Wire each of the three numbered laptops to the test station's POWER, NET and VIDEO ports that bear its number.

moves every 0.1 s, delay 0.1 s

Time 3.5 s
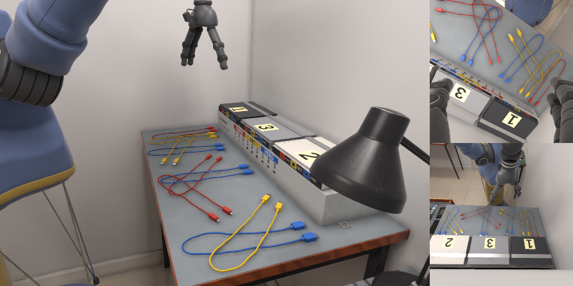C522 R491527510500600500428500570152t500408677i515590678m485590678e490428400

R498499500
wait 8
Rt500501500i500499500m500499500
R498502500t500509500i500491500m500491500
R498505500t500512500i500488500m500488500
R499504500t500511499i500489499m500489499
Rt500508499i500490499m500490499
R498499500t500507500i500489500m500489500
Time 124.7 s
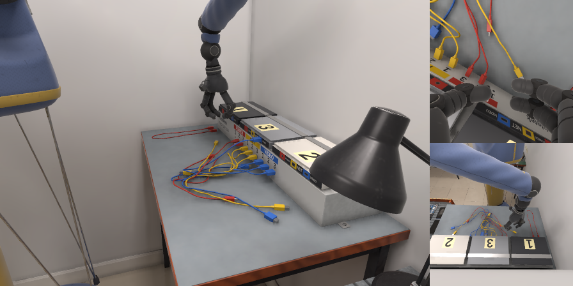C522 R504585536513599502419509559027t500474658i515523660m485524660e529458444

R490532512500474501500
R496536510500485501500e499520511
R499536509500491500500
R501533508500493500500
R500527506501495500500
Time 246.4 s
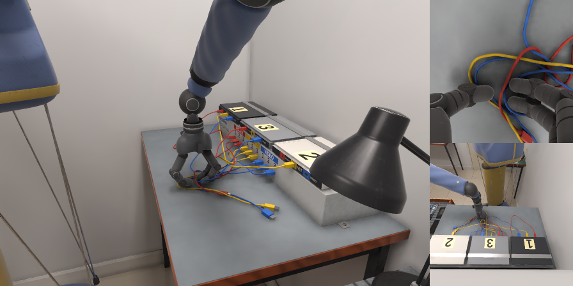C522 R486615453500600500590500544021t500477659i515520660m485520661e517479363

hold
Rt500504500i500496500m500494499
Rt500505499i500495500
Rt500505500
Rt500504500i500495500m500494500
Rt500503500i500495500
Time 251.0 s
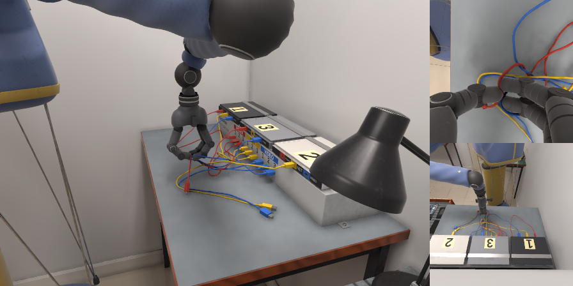C522 R483597462499600501593500537000t500490658i515506660m485511660e514496362

hold
hold
R498498500
hold
R498498500
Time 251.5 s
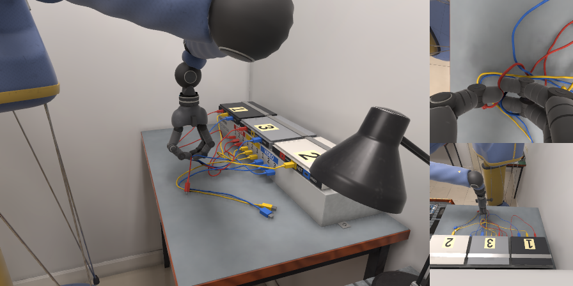C522 R483597462499600500593500537000t500490658i515506660m485511660e514497363

hold
hold
R499495496499498501500e499492494
R502493490498496503500e499483490
R505491484497494505500e499474485
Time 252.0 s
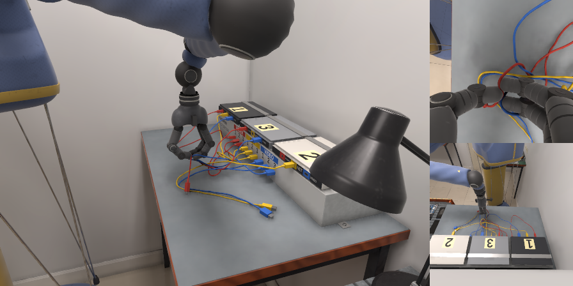C522 R483596461498600499592503540000t500490658i515506660m485511660e514494361

R507491480497492506500e497474484
R508494477496491507500e496478484
R507498476496490507500e495484486
R507501477495490507500e498487492
R506503479495491507500e499491496
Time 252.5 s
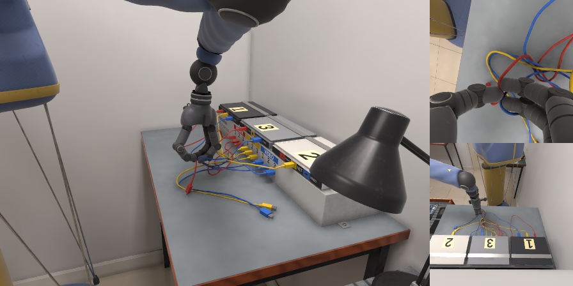C522 R487594449486599491582517554000t500491658i515506660m485511659e513484356

R503507485495493506500e502495502
R499512492495494505500e506499509
R496514500496495504500e509500515
R494515505497497503500e509502517
R493515508498498502500e510500521
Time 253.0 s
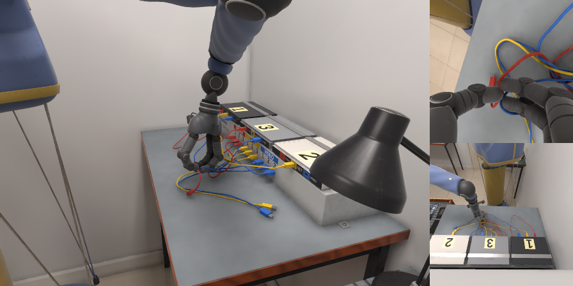C522 R488600445479596482574528561000t500491658i515506660m485511659e515483360

R493515508498498502500e510500521
R493515508498498502500e509502521
R493515507498498502500e508502519
R494512505499498502500e507498518
R496508504499499501500e505498512
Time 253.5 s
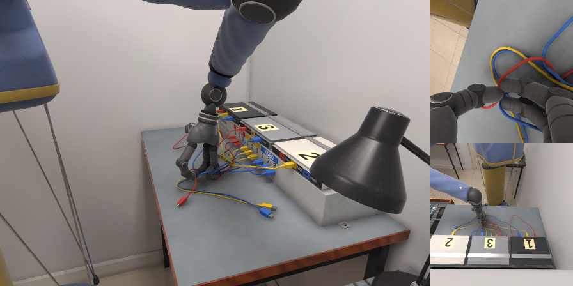C522 R485609449475594477571534562000t500491658i515506660m485510659e520483372

Re502499505
hold
R498498500
hold
hold
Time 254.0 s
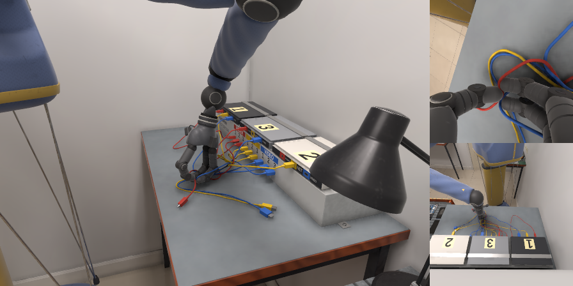C522 R484611449475594477570534562000t500491658i515506660m485510659e522483376

hold
hold
R499499500
hold
R499499500
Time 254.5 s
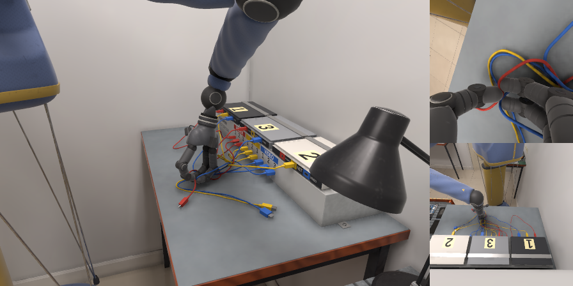C522 R485611450475594477570534562000t500491658i515506660m485510659e522483376

hold
hold
hold
hold
hold
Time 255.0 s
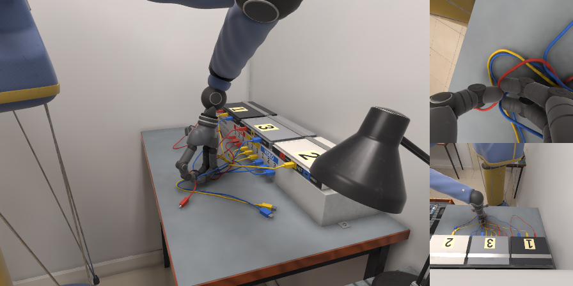C522 R485611450475594477570534562000t500491658i515506660m485510659e522483376

hold
hold
R500492499500495500500e501494500
R502485497500490500500e503486503
R504479495500486500500e505478507
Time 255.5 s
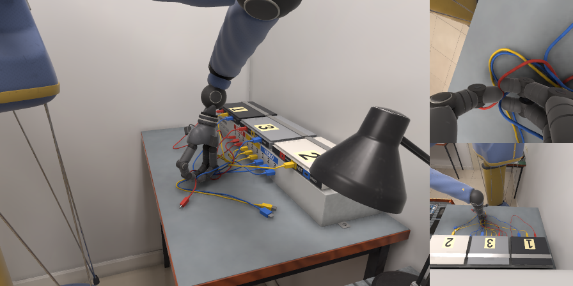C522 R485608449476594476566534567000t500491658i515506660m485510659e523480377

R505476494500482500500e505477507
R505477493500476500500e504484508
R505480492500472500500e503490508
R505488492499469500500e505490513
R504495493499468500500e506489517
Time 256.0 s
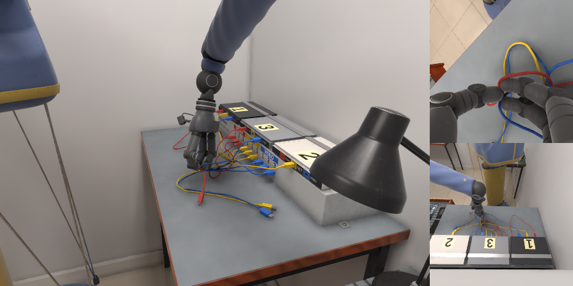C522 R489598445489594468529534590000t500491658i515506660m485510659e525471381

R501502497499472500500t500506497e508485524
R498508500499478499500
R496513504500487499500e505500518
R495516505500495500500i500494497
R495518507500498500500
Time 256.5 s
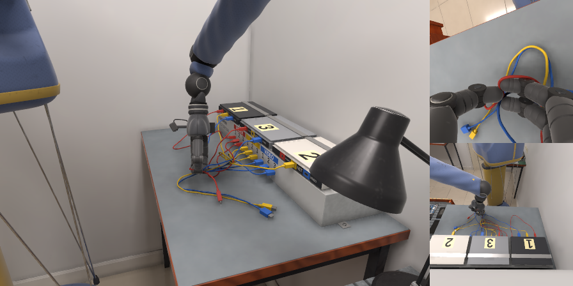C522 R489603445500594466499534594000t500491658i515506660m485510659e528468391

R494518507
R495513506500499500500
R496509504
hold
hold
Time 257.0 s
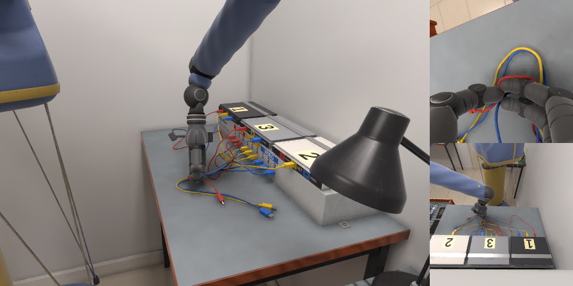C522 R488611448501594465497535594000t500491658i515506660m485510659e529473399

hold
R498499500
R498498500
R498492499501501499500
R497486497501502499500
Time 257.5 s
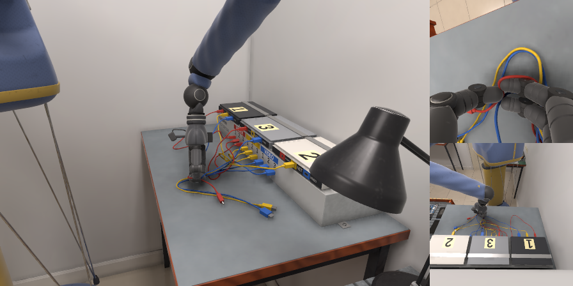C522 R488610448501594466497534594000t500491658i515506660m485510659e529473399

R495481493500506500500
R492481491500511500500
R490491491500513500500
R489504493500513500500e497502488
R492512498500508500500e499505501
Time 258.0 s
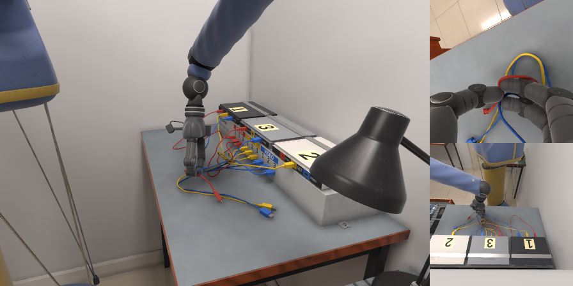C522 R485604444496594467513533593000t500491658i515506660m485510659e527470390

R495515503500503500500
R496513504
R497509502
R497504501
hold
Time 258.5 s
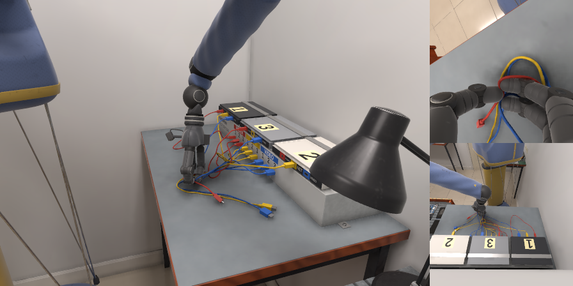C522 R483611445494594467518534592000t500491658i515506660m485510659e528473393

hold
hold
hold
R499493498
R501486497499500500500
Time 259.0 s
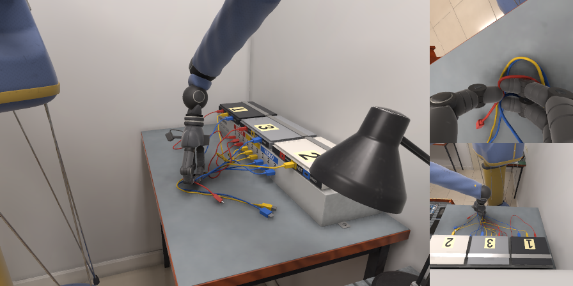C522 R483610445494594467518533593000t500491658i515506660m485510659e528473392

R502480496499501500500
R503476496
R504475495500501500500
R503476496499501501500
R503480496499501501500
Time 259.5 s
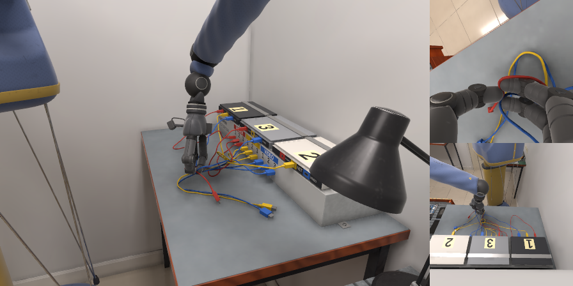C522 R485599443492594467520534592000t500491658i515506660m485510659e526467385

R501486498e498492493
R500492499
hold
hold
hold
